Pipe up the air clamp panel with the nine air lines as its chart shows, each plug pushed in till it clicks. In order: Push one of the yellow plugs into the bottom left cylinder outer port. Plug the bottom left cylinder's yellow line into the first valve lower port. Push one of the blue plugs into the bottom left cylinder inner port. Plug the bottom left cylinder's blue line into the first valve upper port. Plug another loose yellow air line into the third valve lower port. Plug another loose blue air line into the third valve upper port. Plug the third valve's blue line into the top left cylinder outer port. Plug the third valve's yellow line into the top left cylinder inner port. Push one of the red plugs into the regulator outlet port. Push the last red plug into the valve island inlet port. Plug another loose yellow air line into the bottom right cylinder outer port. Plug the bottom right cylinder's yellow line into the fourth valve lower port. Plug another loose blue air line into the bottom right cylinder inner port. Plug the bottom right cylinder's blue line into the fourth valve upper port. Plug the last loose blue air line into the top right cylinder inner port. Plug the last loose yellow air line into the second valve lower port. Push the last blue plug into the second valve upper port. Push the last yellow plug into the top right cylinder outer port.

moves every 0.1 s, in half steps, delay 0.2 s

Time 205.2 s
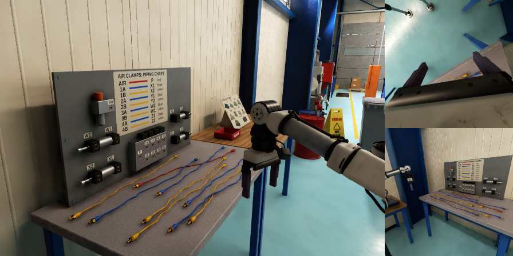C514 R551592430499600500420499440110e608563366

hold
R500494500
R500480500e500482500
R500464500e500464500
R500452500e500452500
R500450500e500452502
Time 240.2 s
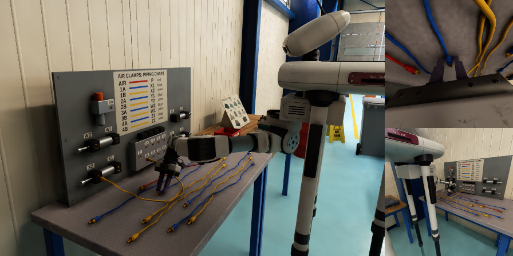C514 R466643524474586457585499447025e508572466

hold
hold
R500500500500498500474
hold
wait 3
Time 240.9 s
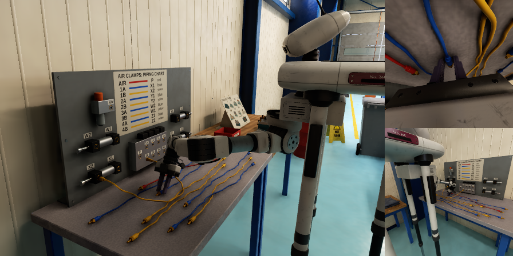C514 R466643524474586457585499448014e508572466

hold
hold
hold
R500492500e500488500
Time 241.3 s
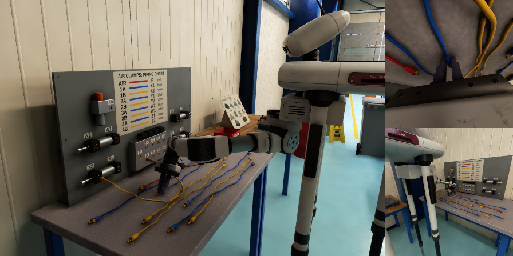C514 R466643524474586457585499448013e508572466

R500482500502502500500
R500472500502512502500
R500466500500522500500
R498456500500534500500
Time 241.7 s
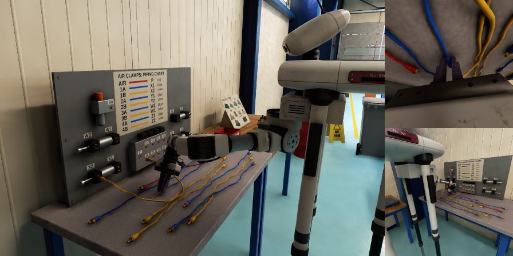C514 R466640524473587458584500446013e509570465

R498446498500540498500
R494440498500548498500e530450463
R486436499500552500500
R472442501500554500500
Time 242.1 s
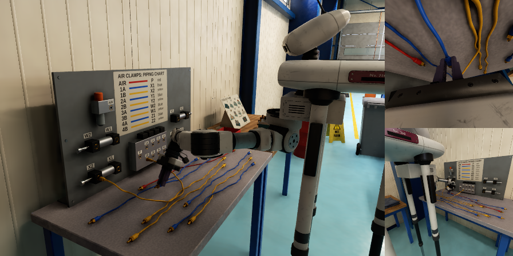C514 R465631524464587466569500428013e513562459

R458450502502554500500
R446464504502554498500
R438476503500554500500e521498473
R434490505500554500500e515502481
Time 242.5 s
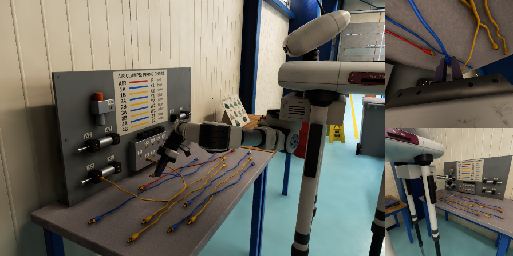C514 R457619524453587484532500405013e519557451

R434496507500556500500
R434502507500556500500
R433508511502554500500
R435512517502554500500e490530506
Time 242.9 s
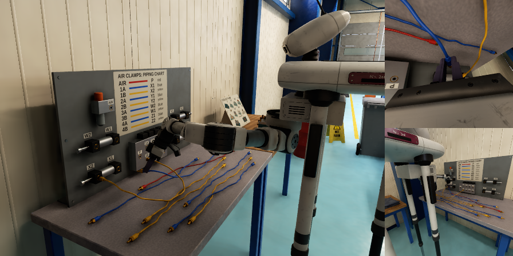C514 R444617526451587503493500400013e521560448

R441514523500552500500e483526515
R449512522500544500500
R459510522500532500500
R467506517500518502500
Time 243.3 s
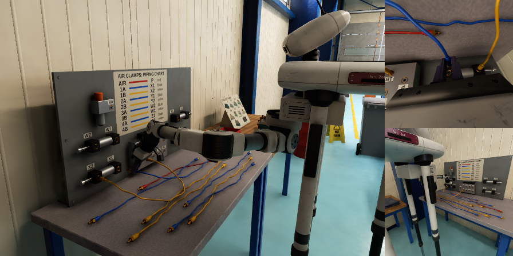C514 R433620529454587519462500407013e518566451

R475504515
R486502507
hold
hold
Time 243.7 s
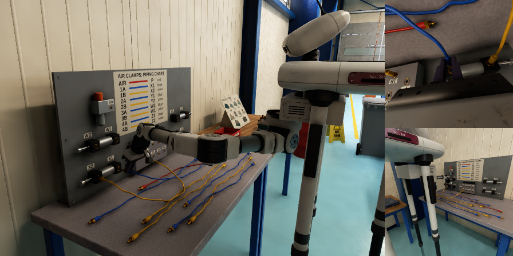C514 R426621532456587524452500412013e515568455

R500500500
hold
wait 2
R494498506
R489496512
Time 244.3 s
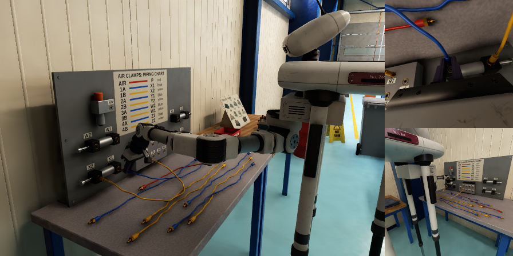C514 R426621532456587524452500412013e515568455

R483498513
R481500511
R479500511e489498518
R481500511e491496516
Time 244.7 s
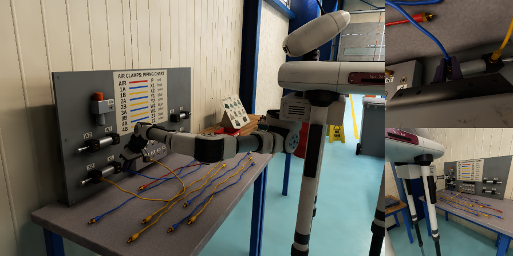C514 R423621535456587524452500412013e513569458

R480500509502500504500e491500514
R480500509
R480500509
R480500509502500506500
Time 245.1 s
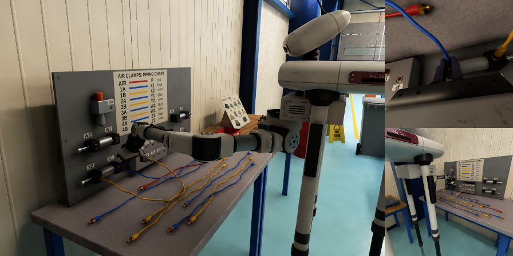C514 R420621536457587525452501412013e511569460

hold
R486500505
hold
hold
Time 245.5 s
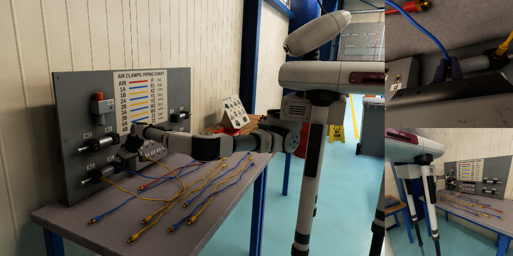C514 R419621537456586525452500413013e511569461

hold
R492500502
R498500500
R500500498
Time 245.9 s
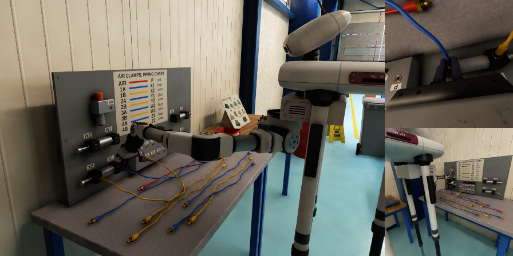C514 R419621537456586525451500413013e511569461

R502500496
hold
hold
R502500498500500498513
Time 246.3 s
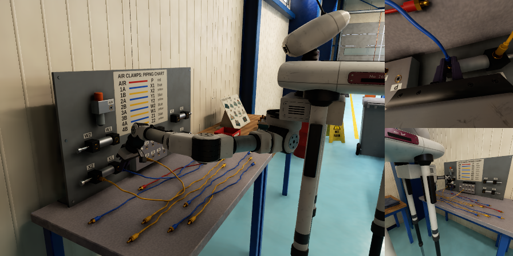C514 R419621537454585525451500413013e511569460

hold
hold
hold
hold
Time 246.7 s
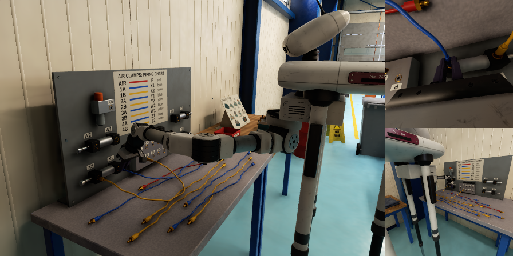C514 R419621537455585526451501413013e511570460

hold
hold
hold
hold
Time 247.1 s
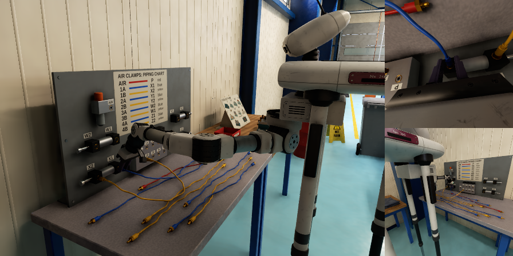C514 R420621537455585526452500413026e512570460

R508492496
R518482497498500502500
R540470504498504502500
R561466519500512500500e519474475
R580472540500522498500e519480475
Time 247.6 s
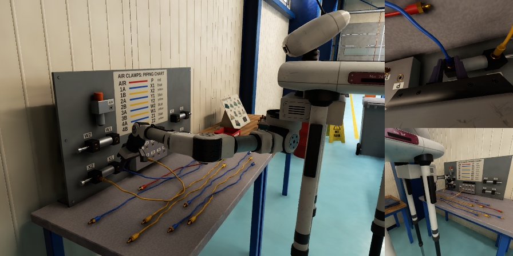C514 R422619536454585525451499413026e513567457

R595482564500530498500e511488486
R600494583500534498500e502494498
R598502590500534498500e494498510
R596508594500534498500e487504517
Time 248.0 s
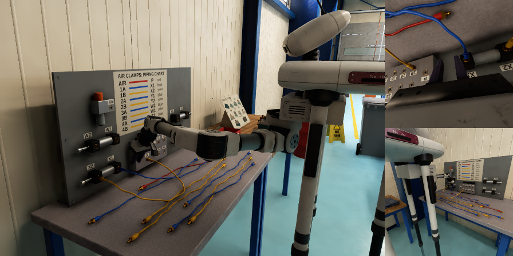C514 R440613546459585532438499422026e516564454

R594510596500536498500e481508527
R594512596500536500500e479504533
R592512596500536500500e474508543
R592512596500534498500e472508549
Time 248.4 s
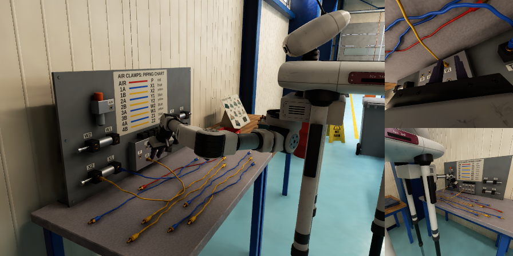C514 R459615565469586541420500439026e512565459

R592512596500534498500e472506553
R592514596500534500500e471504561
R592512596500536500500e471508567
R592510596500536498500e471512577
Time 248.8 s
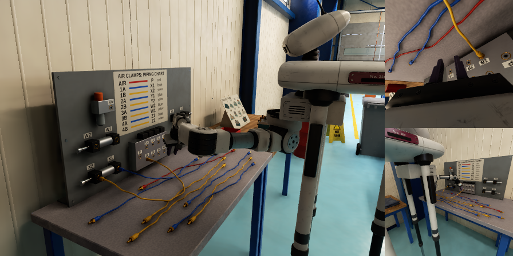C514 R478617585479586547408499460026e506566471

R592512594500534498500e474510581
R590514594500534500500e478508589
R590512594500534500500e482510595
R590510596500534500500e486510599
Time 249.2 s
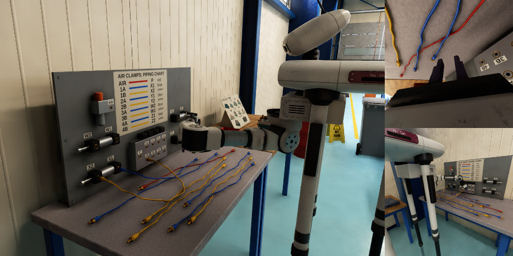C514 R499621607493586550401500487026e501568487

R590514594500534500500e491514604
R588516594500534500500e497516608
R588516596500534500500e503518608
R584520594500534500500e511518611
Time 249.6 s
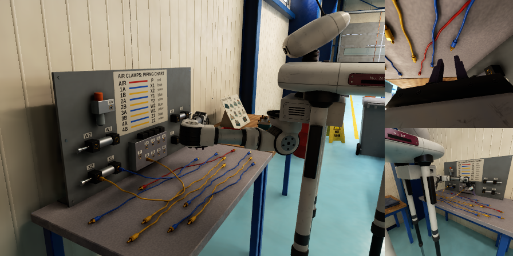C514 R518623626506586550401500512026e499570509

R578528590500532500500e515526603
R563530579500526500500e518524587
R547530562502518500500
R528526541502510500500
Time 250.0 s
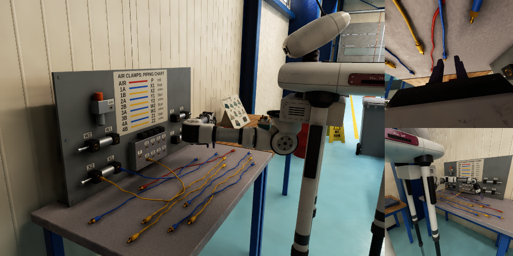C514 R534628645517587547406500534026e502575530

R513518527
R505510512
R502504504
hold
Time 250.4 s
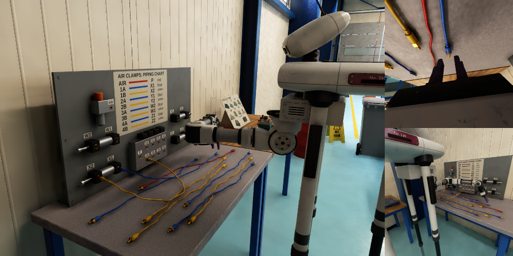C514 R538632651519586547407500538026e504578537

hold
hold
R500506502500502500500
R502514504498504500500
R504526506498508500500
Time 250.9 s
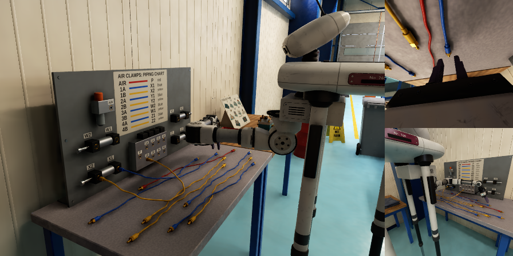C514 R538633651519586547408500539026e504578537

R502536506500512500500
R502538504500512500500e504518504
R500534502500508500500
R500522500
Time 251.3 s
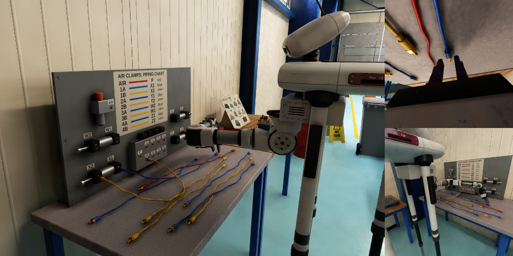C514 R538640652523587545411500545026e505582539

R500516500
hold
hold
R500500500
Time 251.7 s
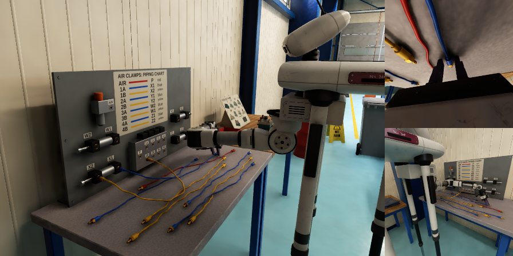C514 R538643653523587544411500546026e506584539

hold
hold
R500500500500500500474
hold
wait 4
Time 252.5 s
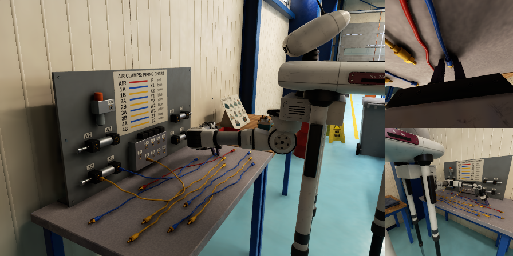C514 R538643653523587544411500546014e506584539

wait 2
R498492500
R498480498500498500500
R496462496500492500500
R494446494500484500500
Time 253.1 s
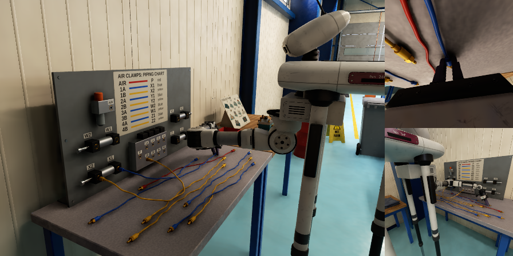C514 R538641652523587545411500546014e505583539

R483426483500476500500e489448477
R471414471500468500500
R452410454500462500500
R439418439500458500500e485438433
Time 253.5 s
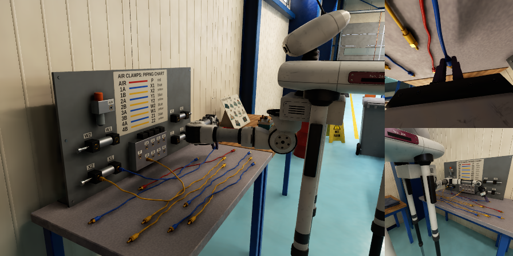C514 R534627649515587548405500531014e503574534

R425428429500456500500e487440421
R419440420498456500500e490452411
R414452416498456498500e494462410
R410462414500456500500e498468408
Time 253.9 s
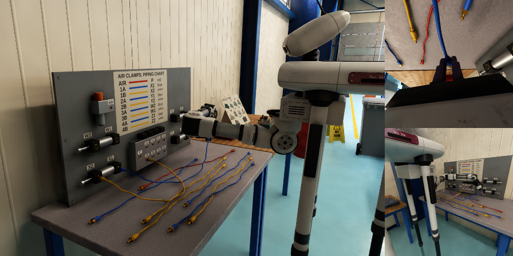C514 R520612635500587550400500500014e500563518

R408472412500456500500e504470414
R408480410500456500500e508476416
R406486410498456500500e510482420
R404488410498454500500e513482427
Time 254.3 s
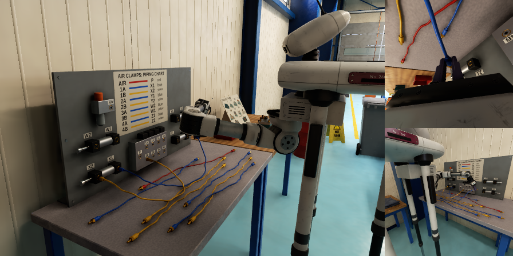C514 R502606617485586548405500469014e501557499

R406490410500454500500e515486431
R406492410500456502500e517488435
R404490410500456502500e519484443
R402492412498454500500e518484451
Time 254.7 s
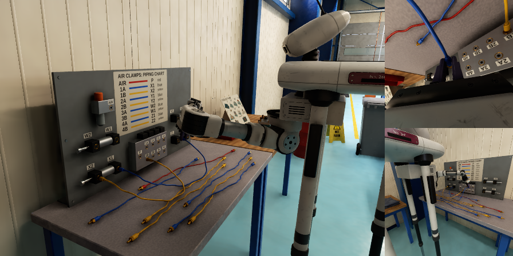C514 R482603598470587541420500441014e504554485

R402498418498456500500e514492465
R403508430500458500500e507502478
R414524452500466502500e498510498
R433534475500474502500e491514514
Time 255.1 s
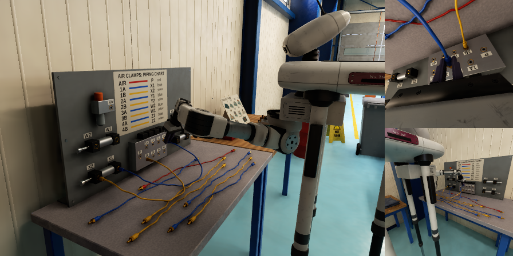C514 R462603581460587529442500419014e506552477

R456532494498486502500
R476522503500494500500
R490512504
hold
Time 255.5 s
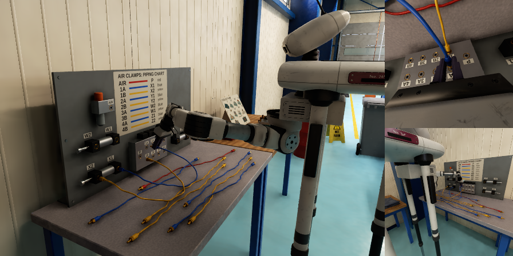C514 R451610578456587524453500412014e505555479

hold
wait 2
R498500506
R494500510
R489500512
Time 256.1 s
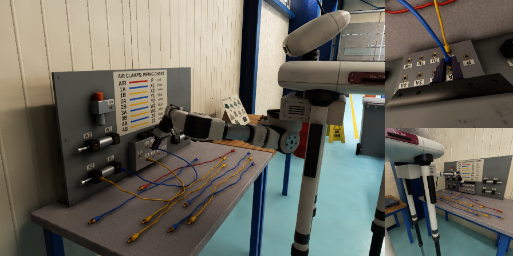C514 R451610579456587524452500412014e505556480

R485500511
R481500511500500502500
R480500509
R482502509500500504500
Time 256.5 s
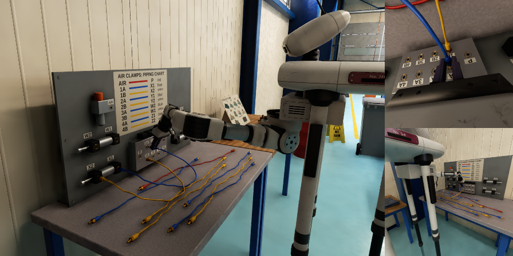C514 R449610581456587524452500412014e504557483

R484500509502500504500
R484496509e500496506
R486496507
R490496506502500504500
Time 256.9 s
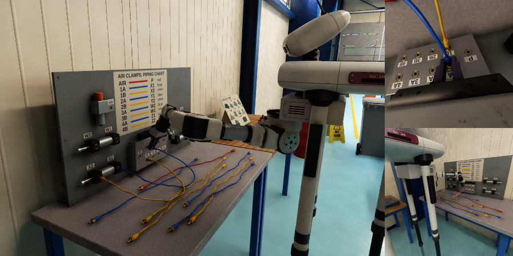C514 R445610583455586524453500412014e503557485

hold
hold
R490496506
R488496507
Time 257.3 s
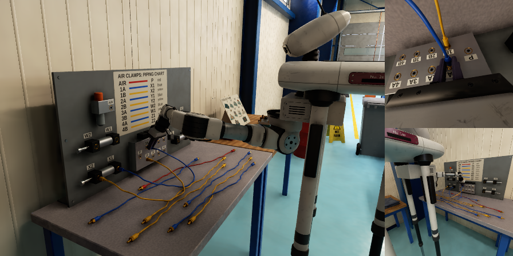C514 R445610583455586523453499412014e503557485

R486496509
R484496509
hold
hold
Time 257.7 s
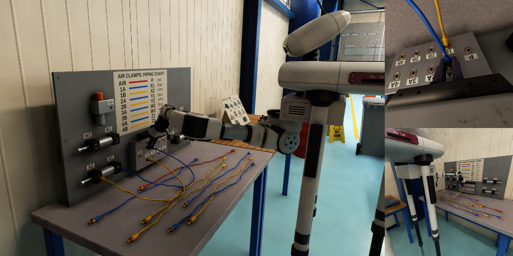C514 R444610583455586523453499412014e503557486

R496496504
R500498502
R502496500
R504496498
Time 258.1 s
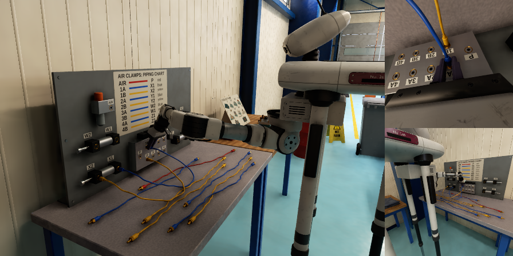C514 R444610583455586524453499412014e503557486

hold
hold
R502498500
hold
